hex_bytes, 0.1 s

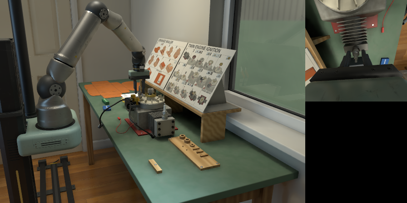R -77 400 1530, 0 100 0, -95 0 -31, 33. Base. Camera 539, 0 29 96, 100 0 0

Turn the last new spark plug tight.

80B8057F57FE7FF54AB22800800800
